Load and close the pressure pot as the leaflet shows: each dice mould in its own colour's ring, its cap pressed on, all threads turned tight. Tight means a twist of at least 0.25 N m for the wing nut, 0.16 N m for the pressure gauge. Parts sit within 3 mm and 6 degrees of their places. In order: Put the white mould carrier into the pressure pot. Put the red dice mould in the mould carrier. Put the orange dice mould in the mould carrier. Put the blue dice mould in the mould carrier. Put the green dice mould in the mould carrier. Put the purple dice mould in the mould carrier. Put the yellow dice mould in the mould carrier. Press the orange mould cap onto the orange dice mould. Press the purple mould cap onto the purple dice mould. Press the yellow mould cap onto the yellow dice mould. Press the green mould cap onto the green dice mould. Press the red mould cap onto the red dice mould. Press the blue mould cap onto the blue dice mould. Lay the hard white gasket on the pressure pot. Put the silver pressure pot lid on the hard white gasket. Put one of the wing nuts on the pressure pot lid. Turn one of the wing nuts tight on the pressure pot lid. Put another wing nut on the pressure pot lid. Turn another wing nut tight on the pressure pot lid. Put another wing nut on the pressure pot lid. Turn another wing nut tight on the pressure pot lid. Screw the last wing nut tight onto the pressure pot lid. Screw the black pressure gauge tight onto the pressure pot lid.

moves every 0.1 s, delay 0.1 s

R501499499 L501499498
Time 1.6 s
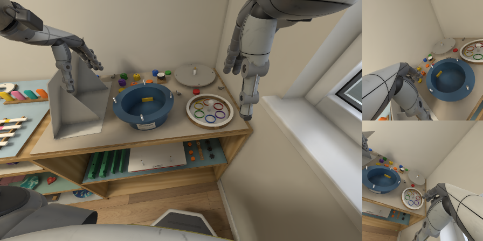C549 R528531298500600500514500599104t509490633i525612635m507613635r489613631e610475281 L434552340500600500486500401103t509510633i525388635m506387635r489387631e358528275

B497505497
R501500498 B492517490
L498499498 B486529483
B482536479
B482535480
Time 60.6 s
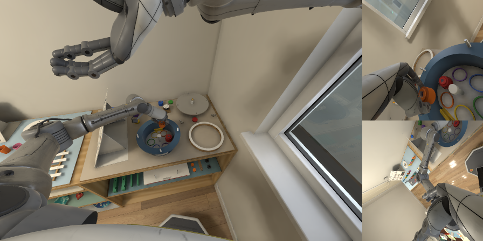C549 R461508303408478467472595513104t509490633i525612635m506613635r489613631e600500308 L475661385504596529401500513023t514479634i516427635m507452568r489453560e394593312

Lt498487498
Lt498487498
L501501498t498487498
L501511498t498487498
L501522499500500501500t498487498
L501533499t497487498
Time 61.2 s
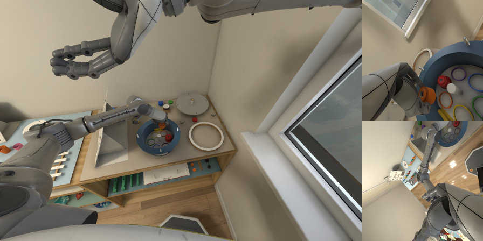C549 R461508303408478467472595513104t509490633i525612635m506613635r489613631e600500308 L475665385503596528401500513023t514479634i516427635m507452568r489453560e394594311

L501539499t497487498
L501535499t497487497
L501526498t497487497
L501517498t497487497
L501510498t497487498
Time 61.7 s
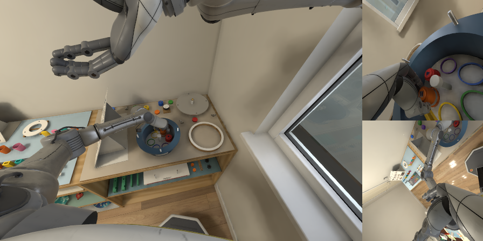C549 R461508303408478467472595513104t509490633i525612635m506613635r489613631e600500308 L475683385503596528401499513023t514479634i516427635m507452568r489453560e401603310

Lt497487498
L500500499t497487498
Lt497487498
Lt497487498
Lt497487498
Lt497487497
Lt498490498i502509498
Lt499497500i501503500
Lt500501500i499500500
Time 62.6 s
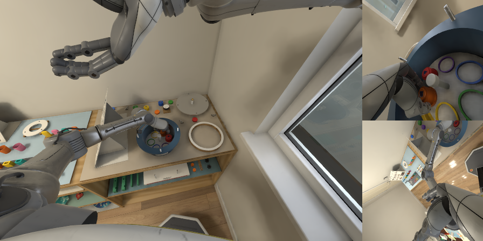C549 R461508303408478467472595513104t509490633i525612635m506613635r489613631e600500308 L475685386503596529401499513025t514480634i516426635m507452568r489453560e402604310

Li499500500
Lt500501500i500499500
hold
Lt499503500i500497500
Lt499504500i500492500m500501504r500501503
Lt499502500i500492500m500501506r500501506
Li500495500m500500506r500501506
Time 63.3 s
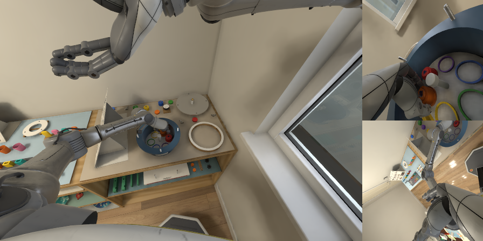C549 R461508303408478467472595513104t509490633i525612635m506613635r489613631e600500308 L475685385503596528401499513032t513484634i516419635m507452570r489454562e402604310

Lt500498500i500499500m500500507r500501505
Lm500500506r500502504
Lr500502504
hold
hold
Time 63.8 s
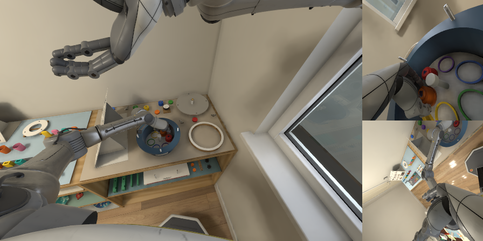C549 R461508303408478467472595513104t509490633i525612635m506613635r489613631e600500308 L475685385503596528401499513032t513483634i516416635m507453579r489457571e402604310

L501485499t499503500i500496500m499500501
L501471498t499506500i500493500
L500458498t499506500
L499451498
L496447497497500500500e484471509
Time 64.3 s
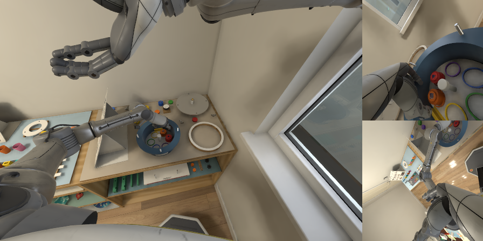C549 R461508303408478467472595513104t509490633i525612635m506613635r489613631e600500308 L474668385503596529401499513041t512488634i516410635m506453580r489457571e396597310

L491447495493500501500e486468510
L489447494491500501500e489469510
L488448494490500501500
L487448494490500501500
L487447493490500501500
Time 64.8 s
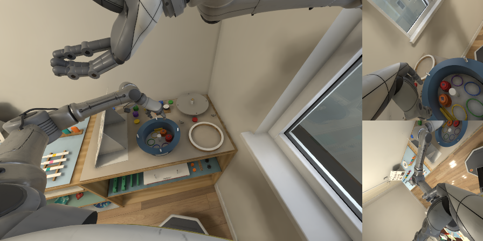C549 R461509303408478467472595513104t509490633i525612635m506613635r489613631e600500308 L469643383501599517401499512041t512489634i516410635m506453580r489457571e389583313

L487448493490500501500
L488451494491500501500
L491460495492501500500
L494471496494501500500
L497484497
